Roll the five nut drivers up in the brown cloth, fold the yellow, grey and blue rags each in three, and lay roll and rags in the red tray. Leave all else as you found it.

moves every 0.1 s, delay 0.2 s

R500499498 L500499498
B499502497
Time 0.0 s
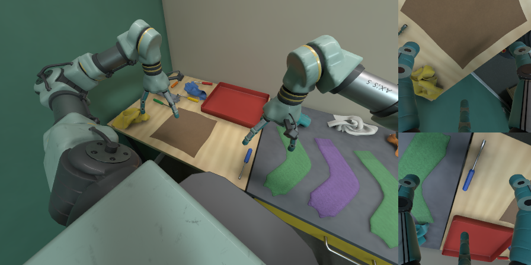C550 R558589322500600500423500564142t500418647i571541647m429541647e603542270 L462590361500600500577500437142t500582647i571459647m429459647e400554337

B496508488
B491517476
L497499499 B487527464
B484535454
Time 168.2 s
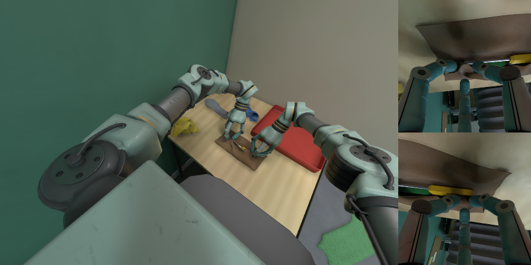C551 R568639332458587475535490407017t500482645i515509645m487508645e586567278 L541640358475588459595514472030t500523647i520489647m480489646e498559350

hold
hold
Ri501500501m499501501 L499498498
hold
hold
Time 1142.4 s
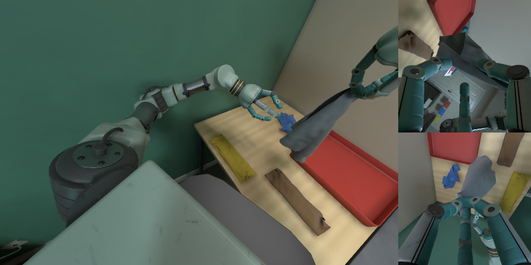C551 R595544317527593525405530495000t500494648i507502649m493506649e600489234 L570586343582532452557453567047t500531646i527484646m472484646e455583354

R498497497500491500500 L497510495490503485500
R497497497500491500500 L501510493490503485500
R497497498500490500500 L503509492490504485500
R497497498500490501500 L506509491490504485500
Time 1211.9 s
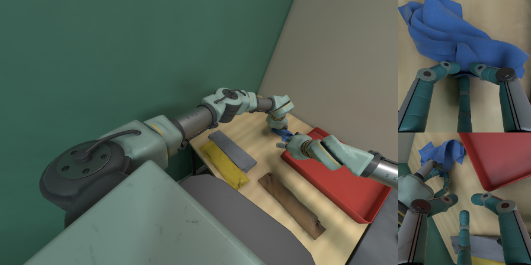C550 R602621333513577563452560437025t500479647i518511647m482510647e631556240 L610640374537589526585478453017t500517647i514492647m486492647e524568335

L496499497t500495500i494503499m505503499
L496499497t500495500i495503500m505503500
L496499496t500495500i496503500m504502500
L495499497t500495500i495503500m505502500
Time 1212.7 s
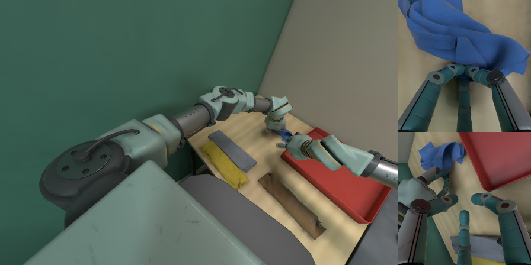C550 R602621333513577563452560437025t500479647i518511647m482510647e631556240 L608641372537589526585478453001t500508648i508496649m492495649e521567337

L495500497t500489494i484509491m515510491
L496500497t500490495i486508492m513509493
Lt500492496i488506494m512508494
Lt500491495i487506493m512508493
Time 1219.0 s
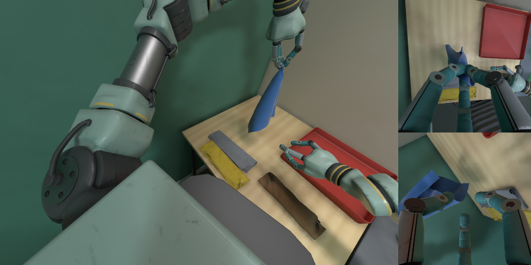C550 R591607319477551583426546451039t500472647i524514647m476514647e638570209 L576548369540591504586463465000t500507648i507498649m492495649e487512348

hold
hold
hold
hold
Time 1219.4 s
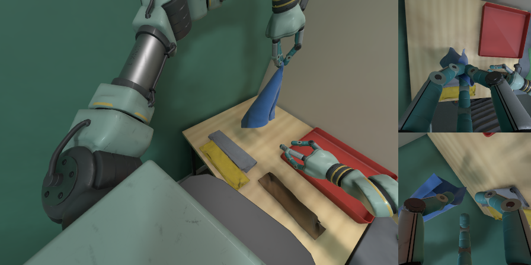C550 R591607319476550583426546451039t500472647i524514647m476514647e638570208 L576547369540591503586463465000t500507648i507498649m492495649e486512348

hold
R498499500
hold
hold
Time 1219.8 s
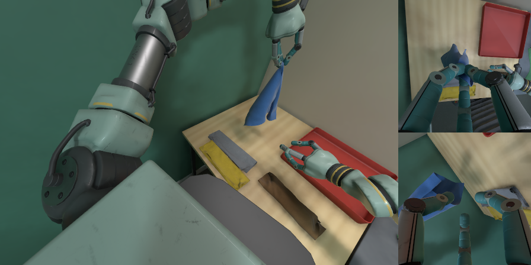C550 R591607319476550583426546451039t500472647i524514647m476514647e638570208 L576547369540591503586463465000t500507648i507498649m492495649e486512348

L499499499
hold
hold
hold
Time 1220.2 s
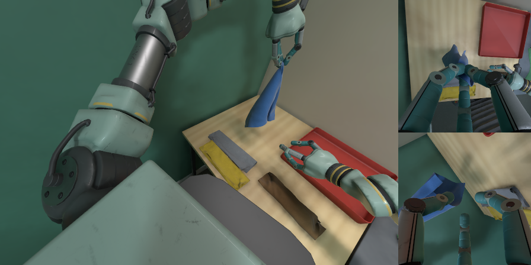C550 R591607319476550583426546451039t500472647i524514647m476514647e638570209 L576547369540591503586463465000t500507648i507498649m492495649e486512348

hold
hold
hold
hold
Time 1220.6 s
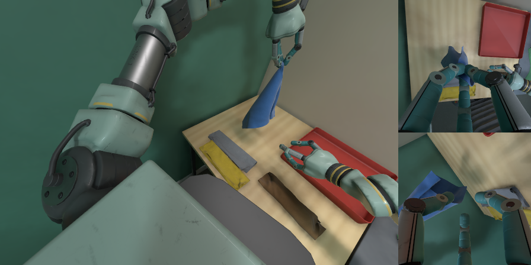C550 R591607319476550583426546451039t500472647i524514647m476514647e638570209 L576547369540591503586463465000t500507648i507498649m492495649e486512348

hold
hold
hold
hold
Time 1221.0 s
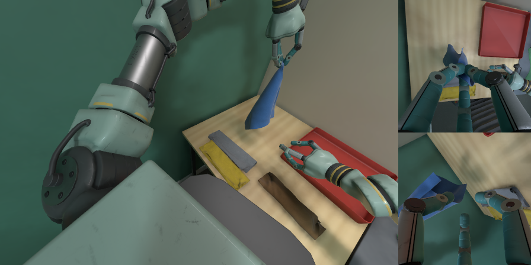C550 R591607319476550583426546451039t500472647i524514647m476514647e638570209 L576547369540591503586463465000t500507648i507498649m492495649e486512348

hold
hold
hold
hold
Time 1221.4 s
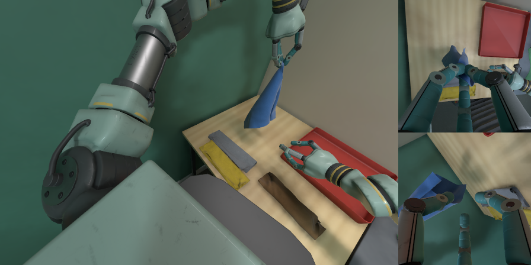C550 R591607319476550583426546451039t500472647i524514647m476514647e638570209 L576547369540591503586463465000t500507648i507498649m492495649e486512348

hold
hold
hold
hold
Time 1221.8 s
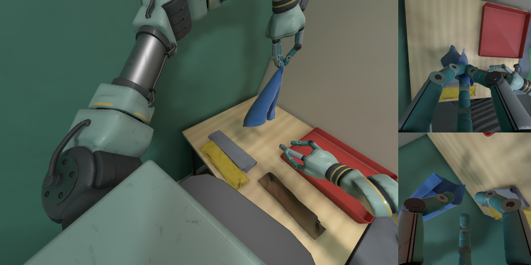C550 R591607319476550583426546451039t500472647i524514647m476514647e638570209 L576547369540591503586463465000t500507648i507498649m492495649e486512348

hold
hold
hold
hold
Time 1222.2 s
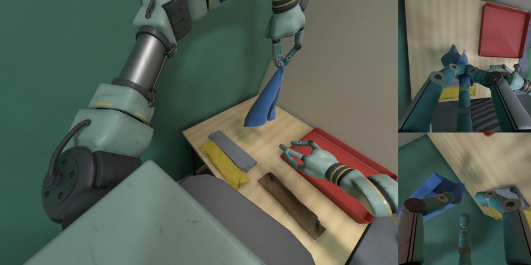C550 R591607319476550583426546451039t500472647i524514647m476514647e638570209 L576547369540591503586463465000t500507648i507498649m492495649e486512348

hold
hold
hold
hold
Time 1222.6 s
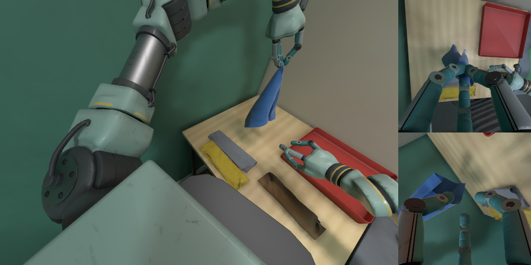C550 R591607319476550583426546451039t500472647i524514647m476514647e638570209 L576547369540591503586463465000t500507648i507498649m492495649e486512348

hold
hold
hold
hold
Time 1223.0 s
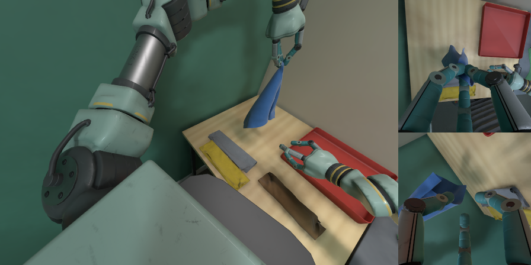C550 R591607319476550583426546451039t500472647i524514647m476514647e638570209 L576547369540591503586463465000t500507648i507498649m492495649e486512348

hold
hold
hold
hold
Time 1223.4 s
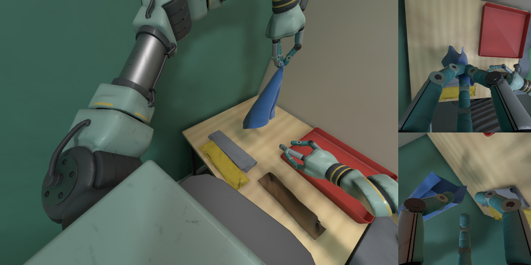C550 R591607319476550583426546451039t500472647i524514647m476514647e638570209 L576547369540591503586463465000t500507648i507498649m492495649e486512348

hold
hold
hold
hold
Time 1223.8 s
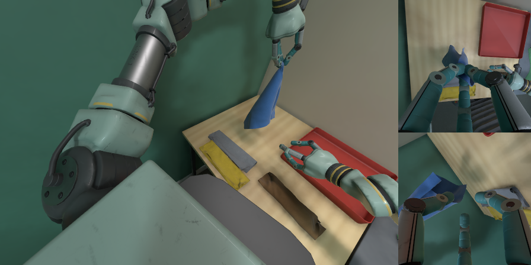C550 R591607319476550583426546451039t500472647i524514647m476514647e638570209 L576547369540591503586463465000t500507648i507498649m492495649e486512348

hold
hold
hold
hold
